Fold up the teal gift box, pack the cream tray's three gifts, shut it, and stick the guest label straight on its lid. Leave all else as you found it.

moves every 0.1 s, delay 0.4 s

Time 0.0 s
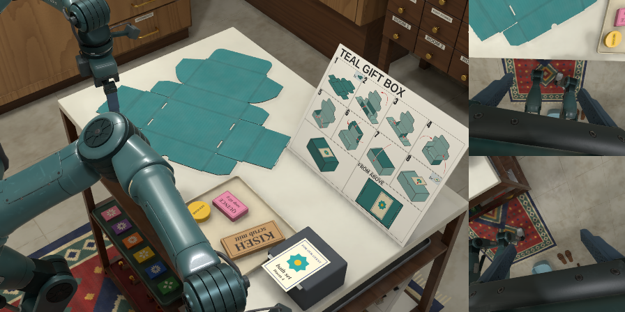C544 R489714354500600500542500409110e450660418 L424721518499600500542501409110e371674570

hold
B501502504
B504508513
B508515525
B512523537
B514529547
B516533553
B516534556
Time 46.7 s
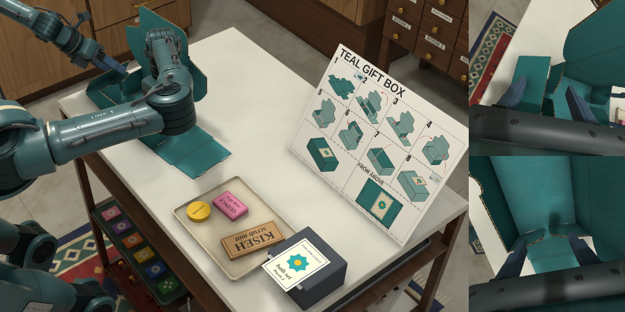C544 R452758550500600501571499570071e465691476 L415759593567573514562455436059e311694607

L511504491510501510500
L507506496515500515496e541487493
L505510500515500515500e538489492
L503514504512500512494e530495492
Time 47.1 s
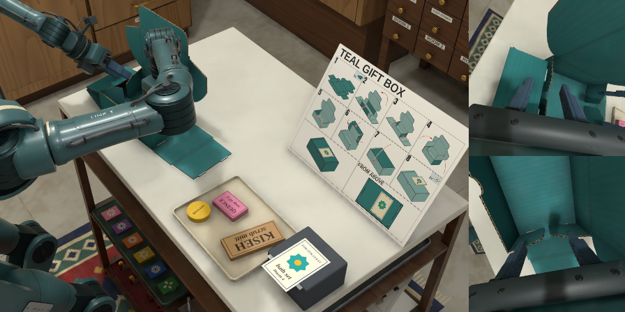C544 R452758550500600501571499570071e465691476 L421759587565575516564459435044e320695607

L501517506509500509500e521500494
L502517507507500507496e518503494
L502519507506500507500e517505494
L502519506505500506477
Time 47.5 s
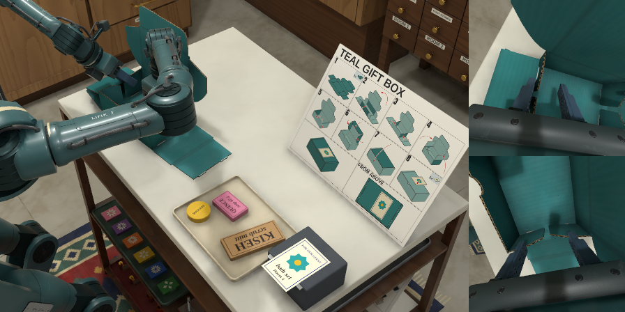C544 R452758550500600501571499570071e465691476 L423763587550581531569485429034e334691604

L500513506
L498508505501500501500
L497505504
L498504503
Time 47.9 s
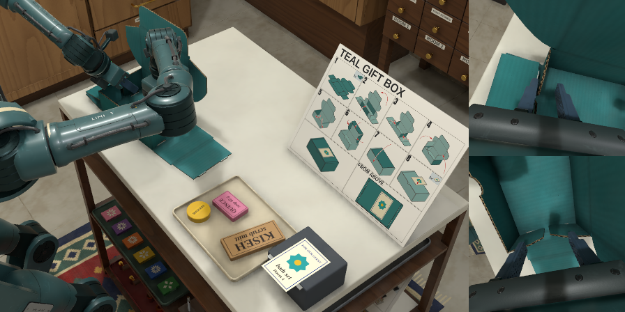C544 R452758550500600501571499570071e465691476 L423769589542582539570499428022e341692602

hold
L499504502
hold
hold
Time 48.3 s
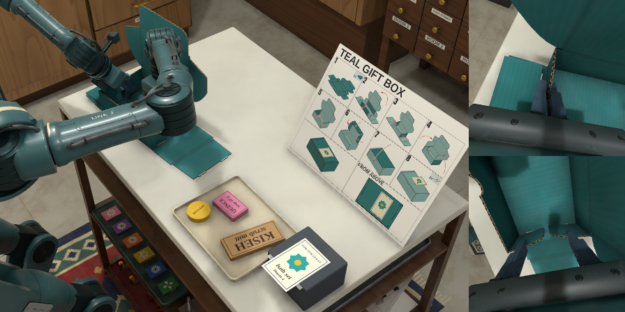C544 R453758550501600501571499570071e465691476 L422770590541582540570500428005e341693602

hold
L499497500500500500507
L498488499
L496471498e492479502
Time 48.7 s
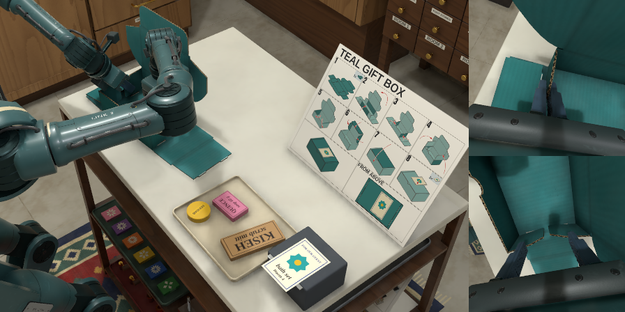C544 R453758550501600501571499570071e465691476 L422770591541582540570500428005e340693602

L493458500498500501500
L484459509490500507500
L473471519480501513528
L466485527473503516500
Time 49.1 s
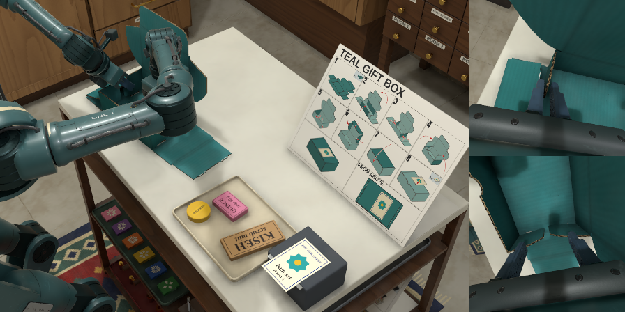C544 R452758550500600501571499570071e465691476 L421765590541582540569500428012e339689603

L464494531470503517500
L469499527473503515500
L477501520479502511500
L487501511488501506500
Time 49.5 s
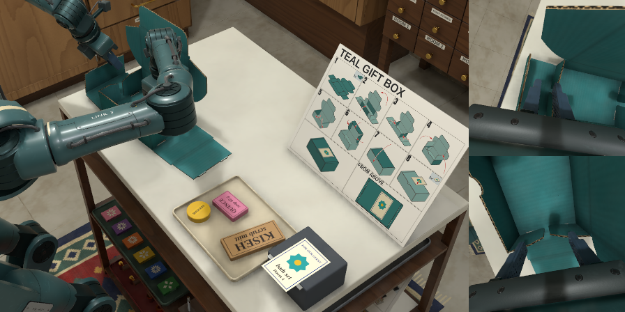C544 R452758550500600501571499570071e465691476 L410751597528594518569493428029e325681605

hold
hold
hold
L509503492506500506492
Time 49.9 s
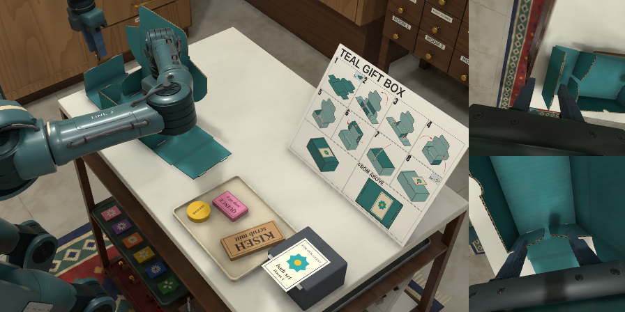C544 R452758550500600501571499570071e465691476 L400751605513598488569482430040e319685606

L516506485511500511500e537488493
L515513485512501512500e541490491
L508520493511500511468
L502522499
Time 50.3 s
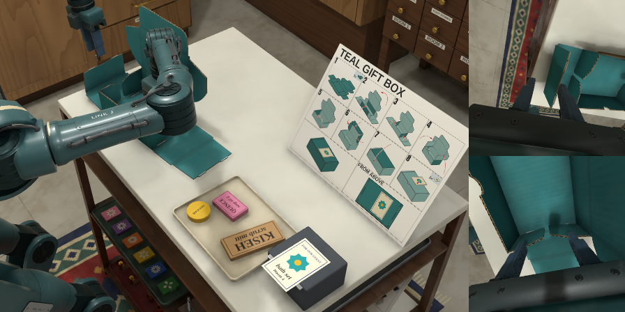C544 R452758550501600501571499570071e465691476 L400751604510599490569486429040e321684606

L501518500502500502500
L501511501
hold
L502501500500500500500
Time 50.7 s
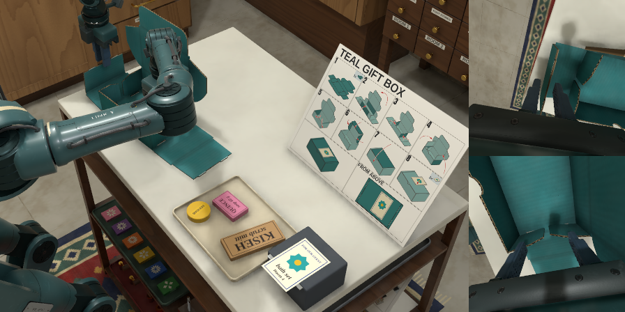C544 R452758550500600501571499570071e465691476 L404758600495600505569507428014e335683603

L502500500
L503497499500500500500
L504493498501500501500
L506488496501500501500
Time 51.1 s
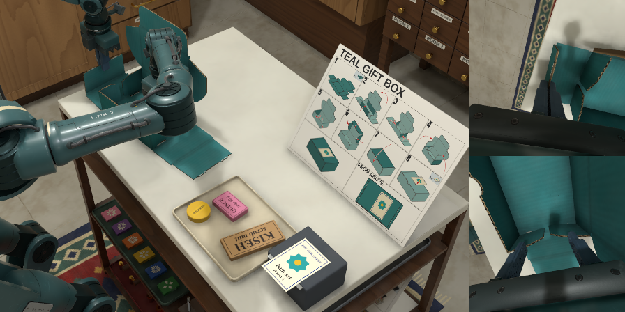C544 R452758550500600501571499570071e465691476 L404760600495600505569507428002e335684603

L507485494501500502500
L510483492502500502500
L512483489502500502500
L514484487502500502500
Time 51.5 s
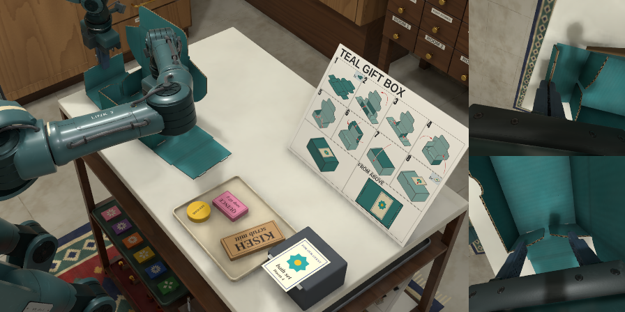C544 R452758550500600501571499570071e465691476 L405757599493599507569510429002e337682602

L515486486502500502500
L516489484502500502500e519491489
L516492484502500502500e519491488
L515495485
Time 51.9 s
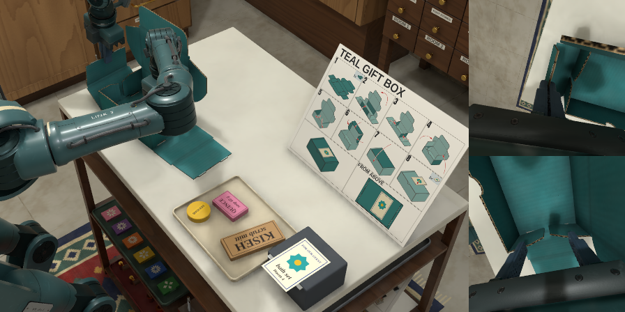C544 R452758550500600501571499570071e465691476 L409750595489599511569516429002e343678599

L514498487501501501500
L512500489501501501500
L510502491
L506502495
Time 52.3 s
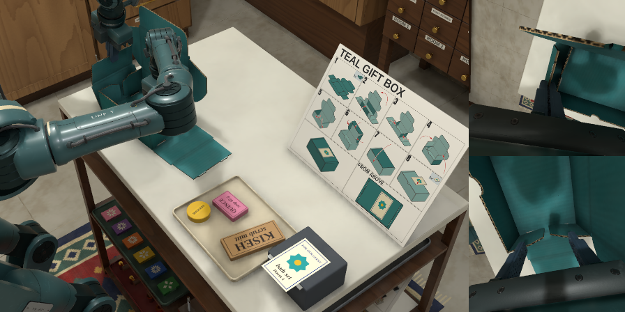C544 R452758550500600501571499570071e465691476 L415745589485598515568521430002e351675595

L503503498
hold
L502503499500500500522
hold
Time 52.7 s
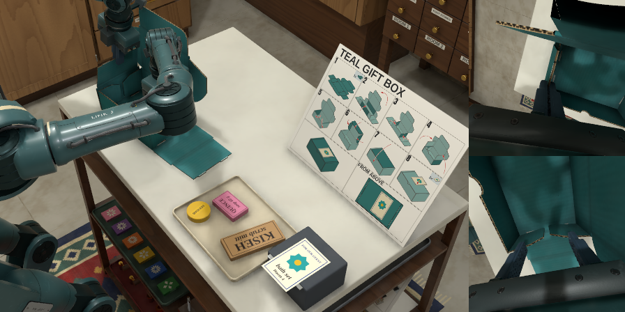C544 R452758550500600501571499570071e465691476 L418744586484597517568523430002e355675592

L501503500
hold
hold
hold
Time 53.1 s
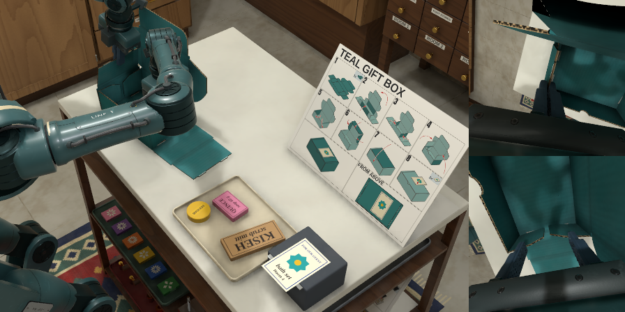C544 R452758550500600501571499570071e465691476 L418745585483597517568524430012e356675591

hold
hold
L500499502499500499500
L494490510498499492500
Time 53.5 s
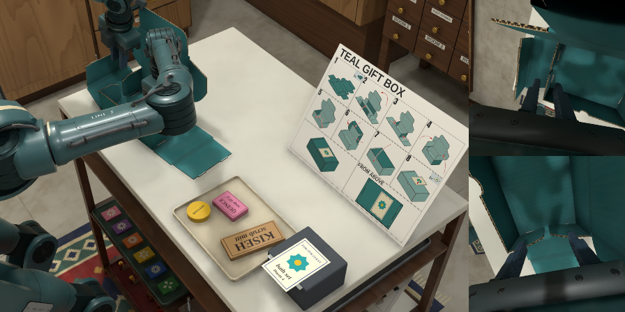C544 R452758550500600501571499570071e465691476 L418745585484597517568523430024e356675592

L487481519497498483540
L482486525495497474540
L483498526494496469540
L483508526493495467538e419519521
L485514524493495466500
L487520521493496466500
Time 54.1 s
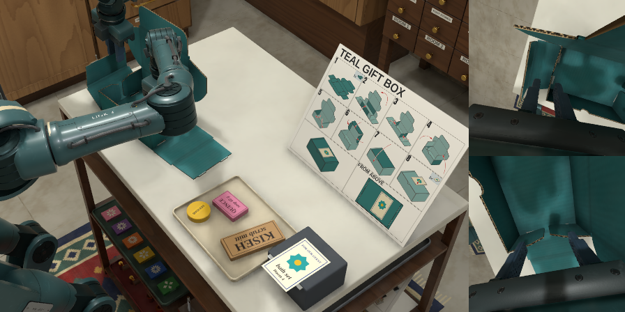C544 R452758550500600501571499570071e465691476 L414740591500599514572509431029e338674600

L489524518494496466500
L492521514495496472500
L495516510496497479500
L499510507497499488500
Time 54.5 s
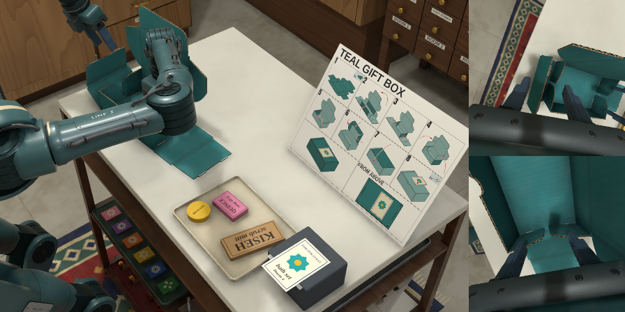C544 R452758550500600501571499570071e465691476 L407743600546588506570467437065e305685606

L500505503499500496500
hold
hold
L506510496493500494486
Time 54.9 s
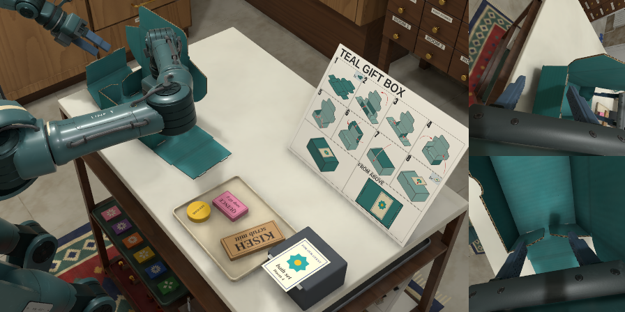C544 R452758550500600501571499570071e465691476 L403751606575566504556439443071e290694604

L511519490488500489500
L513525488490499491500
L514524488
L515519487499500499500
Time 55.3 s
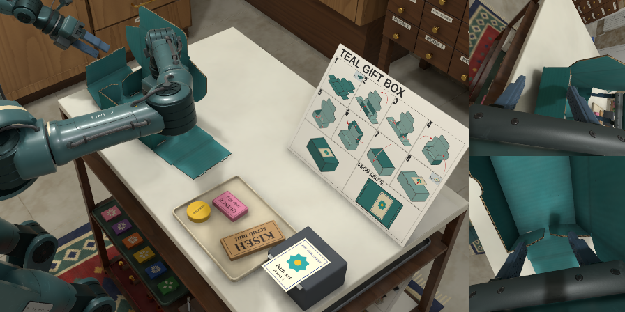C544 R452758550500600501571499570071e465691476 L404751606577564503554438444071e290695604

L514512487
L514504487
L518499481
L520495479500501501500
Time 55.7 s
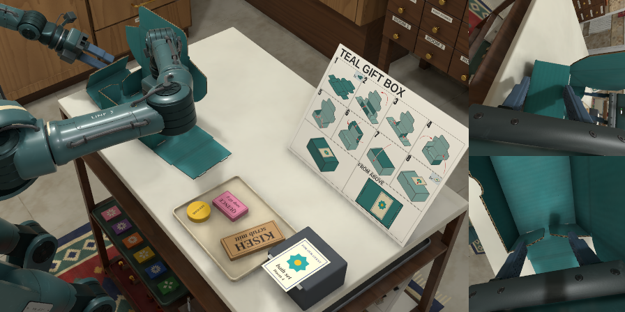C544 R452758550500600501571499570071e465691476 L409761600583555496547426452058e294703605

R499512500500500501497 L519494477501502503495
L519498476505502507500
L518502478508502510500
L514507482505502508500e526499503
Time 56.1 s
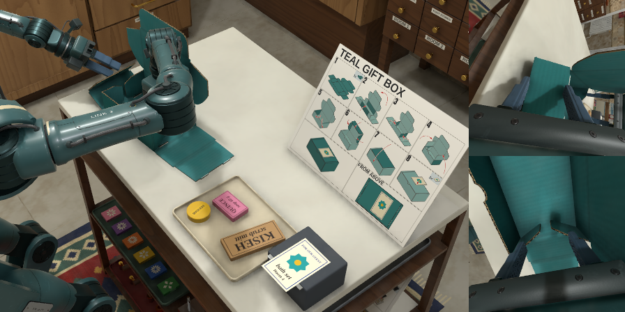C544 R453759549501600500571500570072e465691476 L413761597583556499548428451058e297707605

hold
hold
hold
L505515492
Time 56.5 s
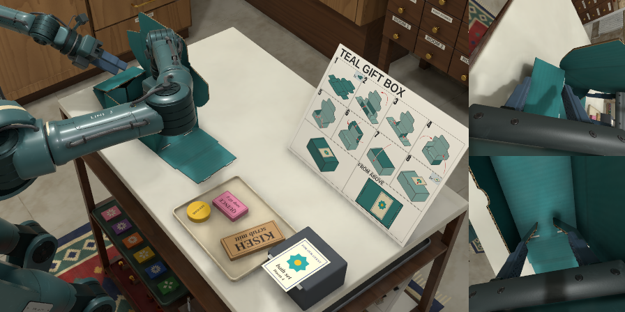C544 R453759549501600500571499570070e465691476 L419755591577564507555440442053e306706606

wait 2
R499511502 L503510496
R501511501 L502504499
R502511499 L500497501496502501500
R503511498 L497490504497503501500
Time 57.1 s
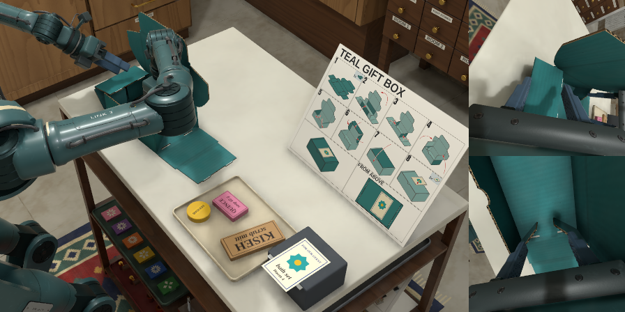C544 R453759549501600500571500570070e465691476 L419755591576564508556441441053e307706606

R505511496 L494480508
R506511495 L492475511
R507511494 L486481517499500499500
R507512493 L479494524498500499497
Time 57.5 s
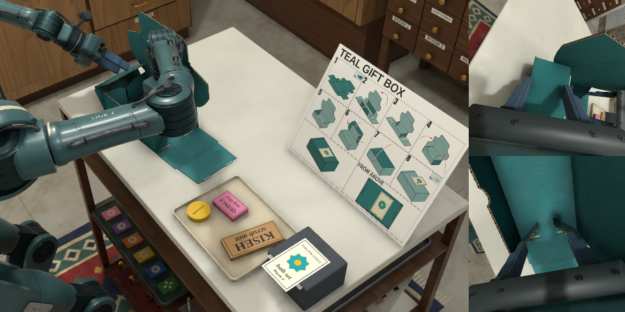C544 R453759549500600500571500570069e465691475 L419753591575566504555440442053e305703606

R507512493 L476509527498500498500
L479520525497500497500e476500494
R505513495 L486528517497500498500
L493530510498500498500
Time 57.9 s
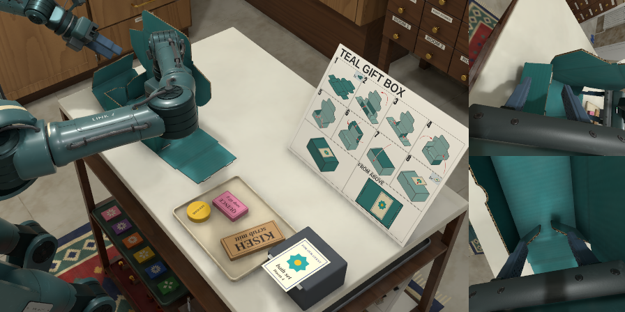C544 R454758548500600502571499570068e466691473 L412745598576565502554439443050e297699605

L500527501498500499500
L504521498498500499500
L505512497
hold
